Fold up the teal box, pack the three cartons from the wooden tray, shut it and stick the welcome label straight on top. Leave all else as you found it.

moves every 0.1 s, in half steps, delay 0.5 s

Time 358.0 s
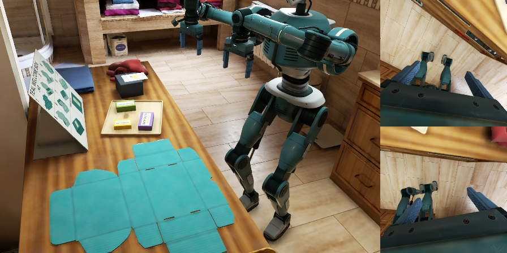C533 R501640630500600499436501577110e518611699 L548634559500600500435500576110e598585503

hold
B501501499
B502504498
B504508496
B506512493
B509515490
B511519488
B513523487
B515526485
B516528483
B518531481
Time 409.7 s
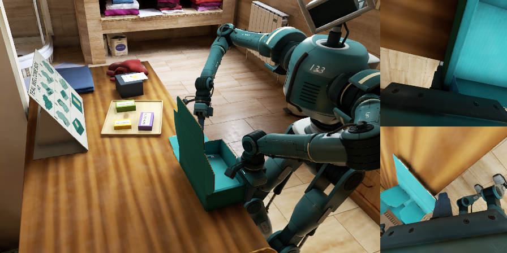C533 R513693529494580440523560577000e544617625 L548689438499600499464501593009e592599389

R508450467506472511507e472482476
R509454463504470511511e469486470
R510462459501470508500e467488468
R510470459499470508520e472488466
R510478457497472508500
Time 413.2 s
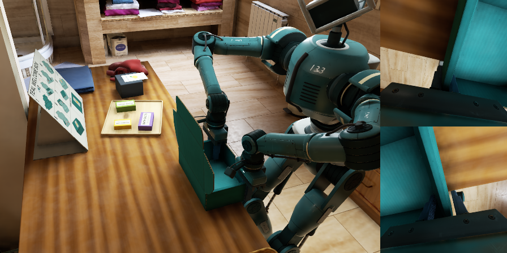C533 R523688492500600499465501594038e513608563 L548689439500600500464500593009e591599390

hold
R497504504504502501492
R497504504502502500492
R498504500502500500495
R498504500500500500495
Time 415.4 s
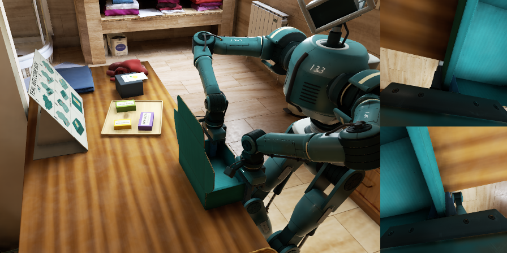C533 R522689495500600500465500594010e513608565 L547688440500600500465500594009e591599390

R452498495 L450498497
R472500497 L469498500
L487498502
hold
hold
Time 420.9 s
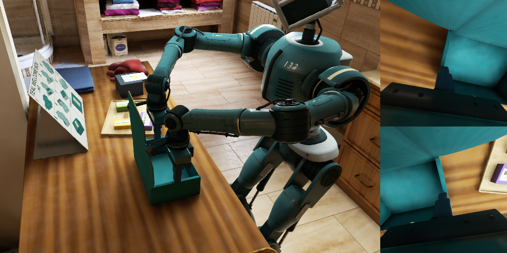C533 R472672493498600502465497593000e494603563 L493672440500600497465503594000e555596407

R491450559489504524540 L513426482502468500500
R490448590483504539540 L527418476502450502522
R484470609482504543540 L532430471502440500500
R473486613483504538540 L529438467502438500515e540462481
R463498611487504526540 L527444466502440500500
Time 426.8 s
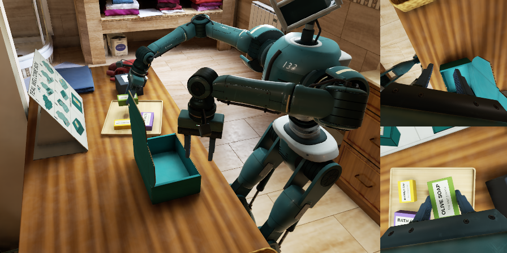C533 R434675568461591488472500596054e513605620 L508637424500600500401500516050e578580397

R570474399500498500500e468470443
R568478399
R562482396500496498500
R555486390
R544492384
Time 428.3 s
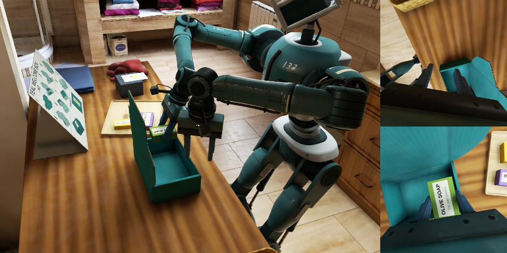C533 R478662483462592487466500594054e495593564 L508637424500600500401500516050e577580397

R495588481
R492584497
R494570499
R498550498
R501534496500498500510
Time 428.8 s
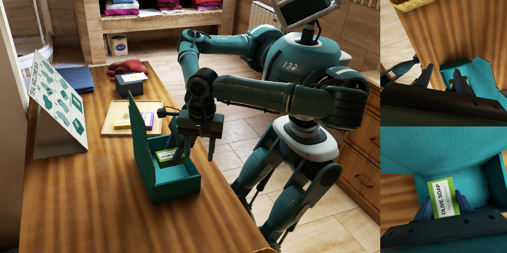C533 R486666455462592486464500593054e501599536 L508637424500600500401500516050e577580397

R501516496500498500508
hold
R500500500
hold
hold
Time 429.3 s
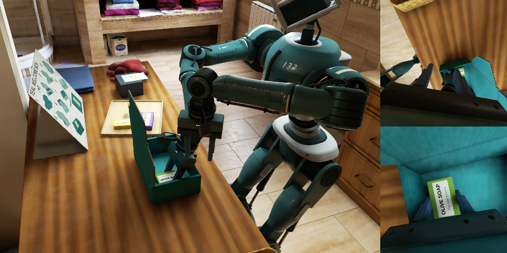C533 R485685451462591485464500593054e503611531 L508637424500600500401500516050e577580397

hold
hold
hold
R502468500
R504434503
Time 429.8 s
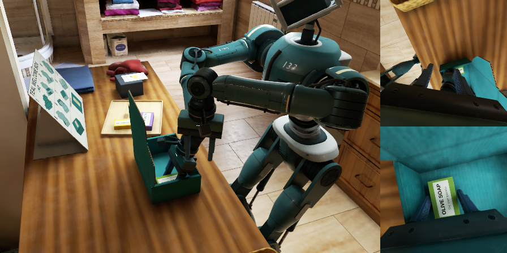C533 R485687451462591485463500593064e503612530 L508637424500600500401500516050e578580397

R505404505500502500500
R504398513500506498503
R493416548498522491500
R482448584497538485504
R474476609497550481500
R472492619496556479503
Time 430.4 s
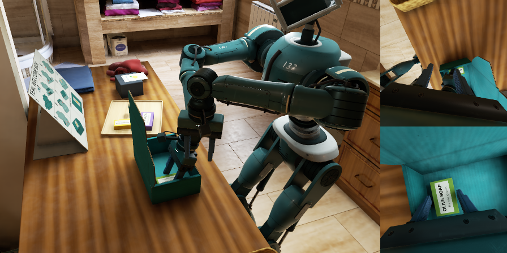C533 R485681451462591485463500593062e503608531 L508637424500600500401500516050e578580397

R472500619496558477500e480492598
R472500619496558477500e486496597
R472500619496558477500
R472500619496558477505
R472500619498558477500
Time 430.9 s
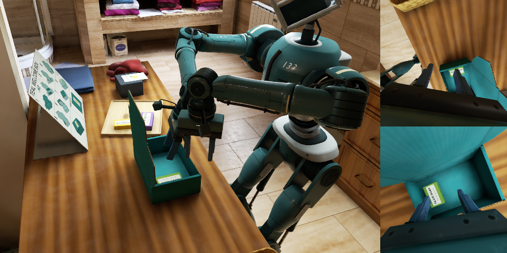C533 R483663466468594491487504599067e498597545 L508637424500600500401500516050e578580397

R472500617498558479500
R469504614497562483500
R463508611496568487500
R458514604498572491500e521504571
R455518598499574496500
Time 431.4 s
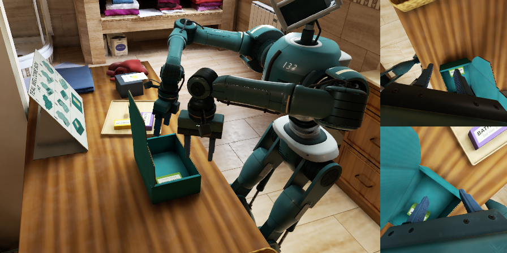C533 R475662497485599499539507592075e494598571 L508637424500600500401500516050e578580397

R455518587500572498500
R459518580502566500500
R466514563502552500500
R476510544500538500500
R488506522500520500500
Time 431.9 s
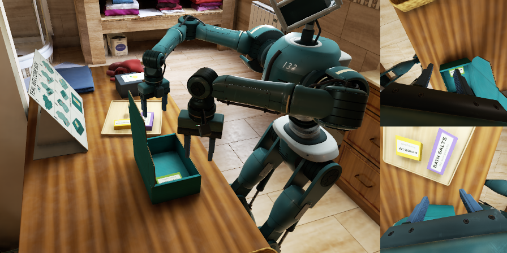C533 R466664527499600500584501554075e499600595 L508637424500600500401500516050e578580397

R497502508
hold
hold
R498530498500502500500
R498560498500504500500
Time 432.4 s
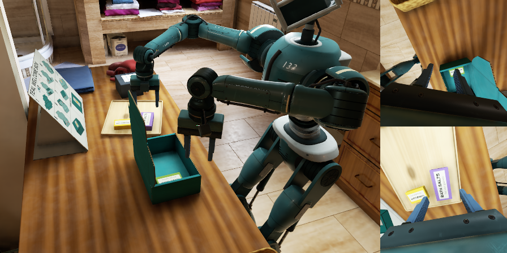C533 R456668545500600500600500504075e502602604 L508637424500600500401500516050e578580397

R498572500
R498566500
R500556498
R500546498
R500528500
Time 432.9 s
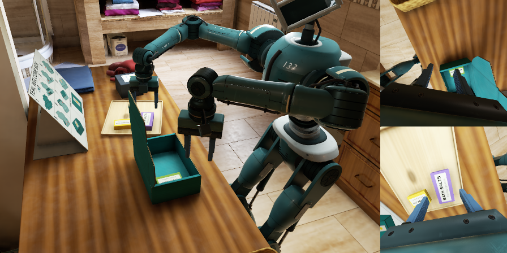C533 R456672546500600500600500500075e502603604 L508637424500600500401500516050e578580397

hold
hold
R500498500500502500460
R500498500500502500460
R498500500500500500460
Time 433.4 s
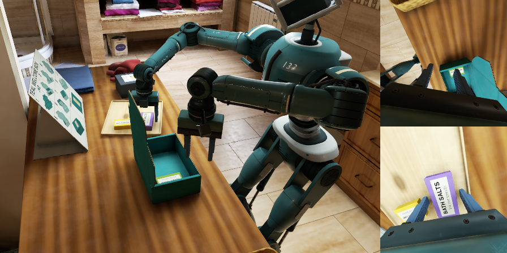C533 R456687546500600500600500499075e501610602 L508637424500600500401500516050e578580397

R500500500500500500460
R500500500500500500490
R500500500500500500490
R500500500500500500490
hold
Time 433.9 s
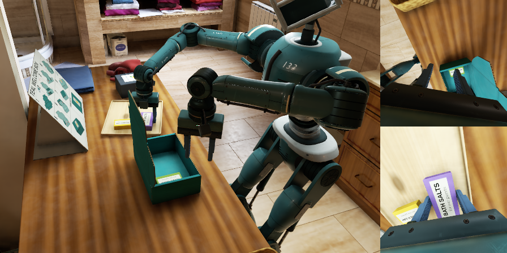C533 R456688546500600500600500499056e501611602 L508637424500600500401500516050e577580397

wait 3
R500466498500498500500
R506434491500492500500e503468505
R519418463500468502500e498458491
R535426433500444500500
R544438415500428500500
R547446409500422500500
R546456405500420500500
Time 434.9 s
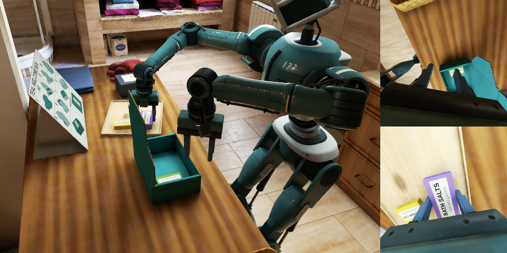C533 R456683546500600500600500500055e501610602 L507637424500600500401500516050e578580397

R543464398500420500500
R538478393500420500500
R535490388500420500500
R532498384500420500500e487498396
R528500381498420500500e493500393
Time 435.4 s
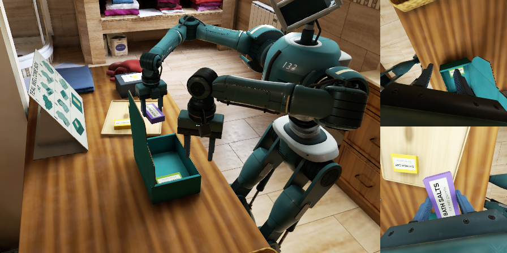C533 R466666527500600500585500553056e499602596 L508637424500600500401500516050e578580397

R528502383498420500500
R527504385498422500500
R526518393500428500500
R519540410500440500500
R508568445498464500500
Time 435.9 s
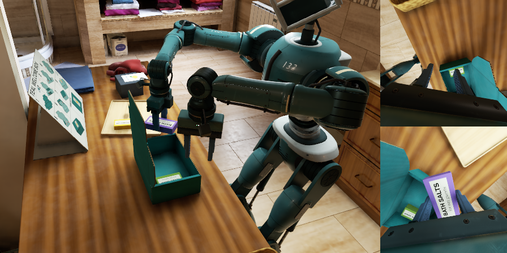C533 R475662498500600500527500596056e494600573 L508637424500600500401500516050e577580397

R498588479498486502500
R492588497
R494572499
R499550496
R503534494500500500510
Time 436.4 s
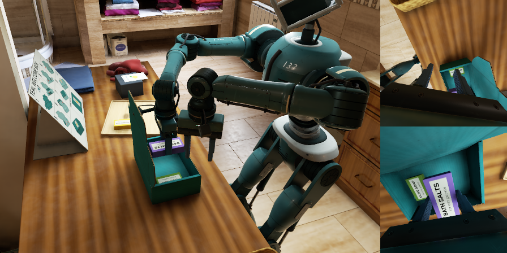C533 R482668471500600500466500594055e497604546 L508637424500600500401500516050e577579397

R501516496500500500508
R500506500
hold
hold
R500500500
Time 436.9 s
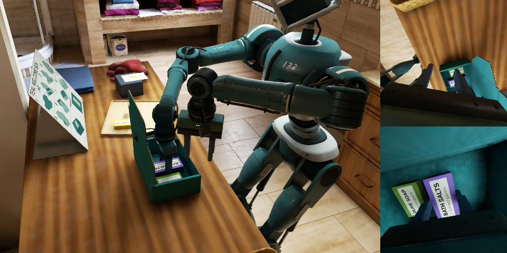C533 R481687469500600500463500593055e498615541 L508637424500600500401500516050e577579397

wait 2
R502464500
R504426503500502500500
R505394507500504500500
R503390517500512500505
R494418542500540500500
R485458570500566498505
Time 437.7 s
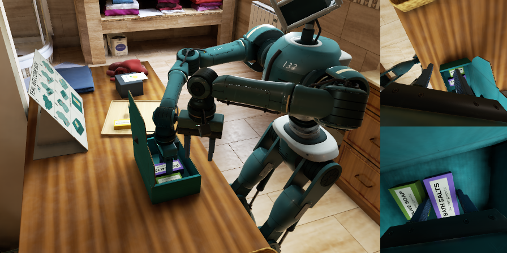C533 R481686469500600500463500593063e499615540 L508637424500600500401500516050e577579397

R480486586500580498500e485478581
R480494588502584498505
R480496586502584500500
R480498584500582500505
R478498583500582500500
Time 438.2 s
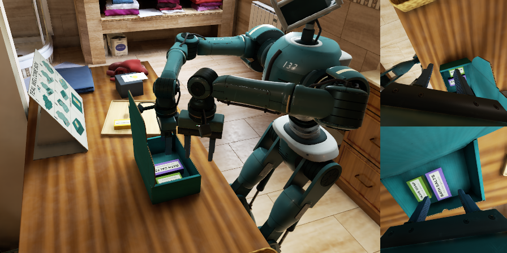C533 R481665475499600499482500598072e497604547 L508637424500600500401500516050e577579397

R478498585500584498505
R476498587502584498500
R469500588502580500500
R445504587500568500500e513494559
R421510585500552500500e510500543
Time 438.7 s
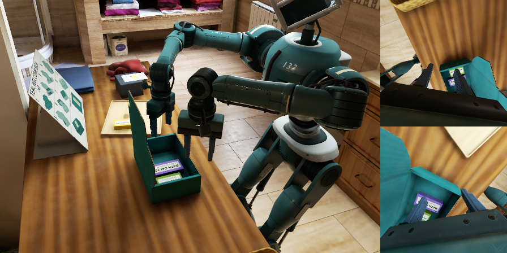C533 R476663497499600499554501584083e494600568 L508637424500600500401500516050e578580397

R400514577500532500500
R392518567500516500503
R389518561500508500500
R396516556502506500500
R417514544502504500500
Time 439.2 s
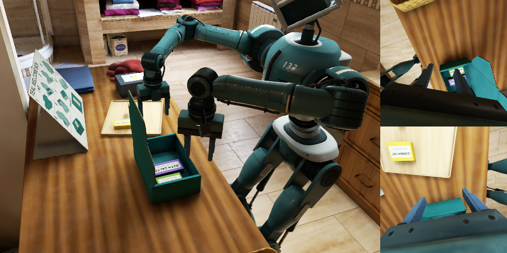C533 R465663520500600500595500531088e496599587 L508637424500600500401500516050e578580397

R442510530500502502500
R469506515500500502500
R489502504
hold
hold
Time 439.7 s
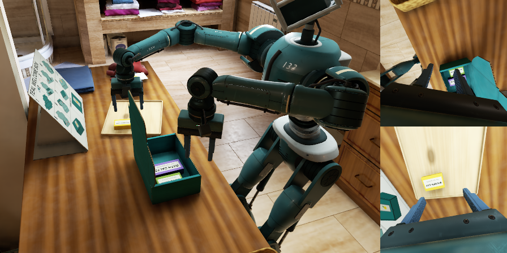C533 R438667537501600500599499517091e496603586 L508637424500600500401500516050e578580397

R496530499
R494560499
R494574499
R494568497
R496558497
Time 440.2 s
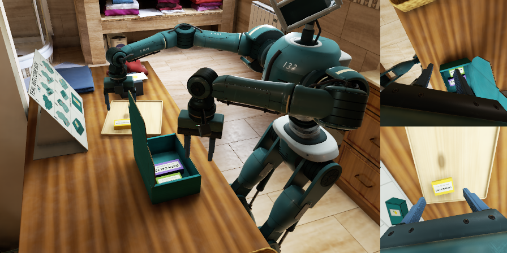C533 R432668540500600500599500517091e495606582 L508637424500600500401500516050e578580397

R498546500
R500526500
hold
R500500500
R500500502500500500460
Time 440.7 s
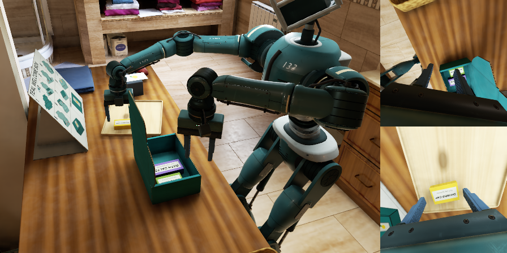C533 R431684539500600500599500517091e494614578 L508637424500600500401500516050e578580397

R500500500500500500460
R500500500500500500460
R500500500500500500460
R500500500500500500460
R500500500500500500490
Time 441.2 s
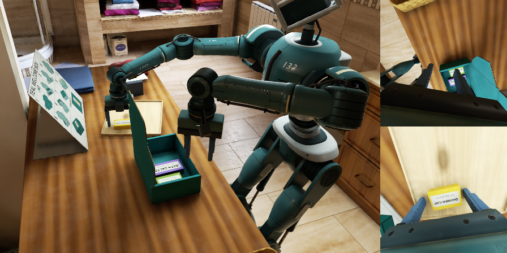C533 R431688540500600500599500517087e494616577 L508637424500600500401500516050e578580397

R500500500500500500490
R500500500500500500490
R500500500500500500490
R500500500500500500490
hold
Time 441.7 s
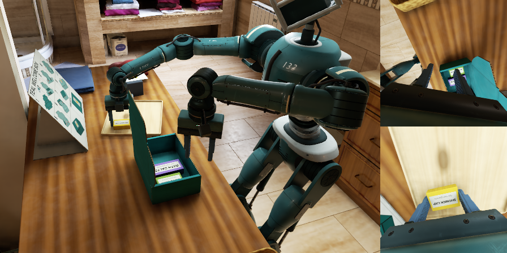C533 R431688540500600500599500517066e494616578 L508637424500600500401500516050e578580397

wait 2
R502466498
R511432494
R545420476500498500500
R581434458500494500500
R601446448500492500500e510456543
R608456445500494498500e511458528
R609462441500494498500e508468514 Le502494502
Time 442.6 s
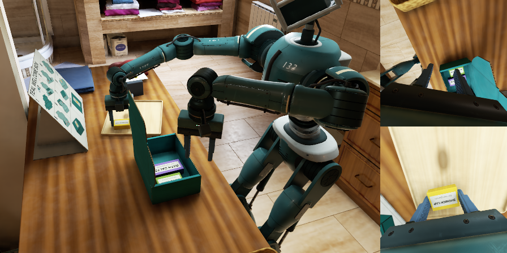C533 R431686539500600500599500517064e494615578 L508637424500600500401500516050e578580397

R608464435500492498500e502478498
R593470416500490498500e494480466
R572480395500488498500e488484433
R549492381500488498500e485492404
R533500376500488500500
